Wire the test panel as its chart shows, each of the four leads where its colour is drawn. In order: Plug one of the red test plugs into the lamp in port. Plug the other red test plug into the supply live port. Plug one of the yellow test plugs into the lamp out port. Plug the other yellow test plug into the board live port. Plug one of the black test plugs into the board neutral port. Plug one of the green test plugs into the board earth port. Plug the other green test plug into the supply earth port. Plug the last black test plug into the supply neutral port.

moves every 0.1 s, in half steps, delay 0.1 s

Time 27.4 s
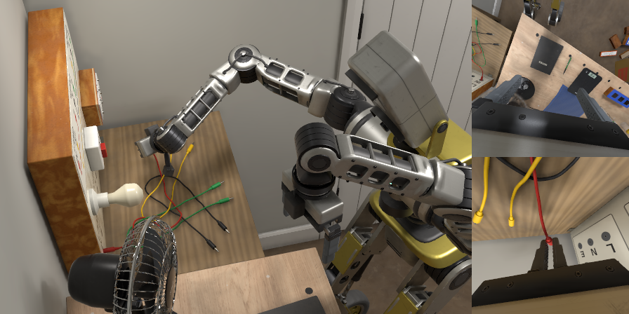C545 R429822580453565559421500438010e502764596 L528727423500600500550500413110e591706429

R491472419500462500500
R488476416500462500500
R487480414500462500500
R488484416500460500500
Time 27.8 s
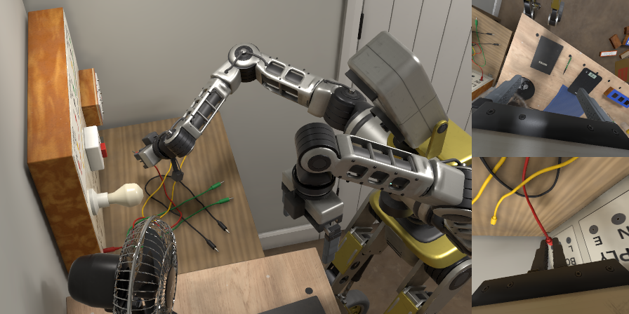C545 R426817562438565544442500418010e502762595 L528727423500600500550500413110e591707429

R490488417500460500500
R488490421500462500500e491486482
R486494425500462500500
R486498433499462498500
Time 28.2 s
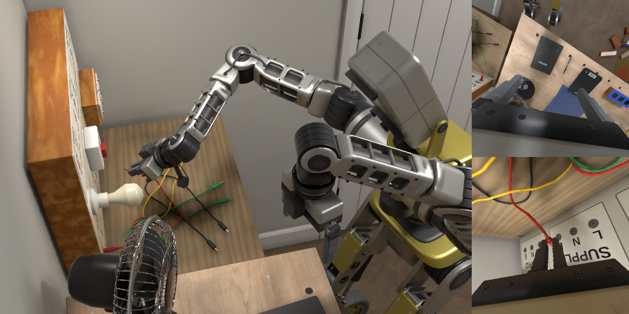C545 R424814544428565524469500405010e500760591 L528727423500600500550500413110e591707429

R488504441499462498500
R488508451500460500500
R485510461500460500500
R482512473498464501500
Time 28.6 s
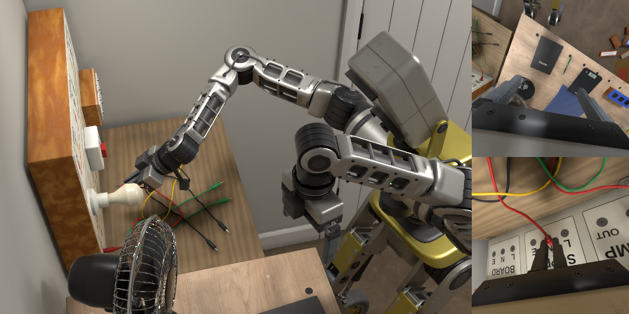C545 R421815532425566502498501400010e499760590 L528727423500600500550500413110e591707429

R481510482498466501500
R483506488500474500500
R488502494500484500500
R493500498500492500500
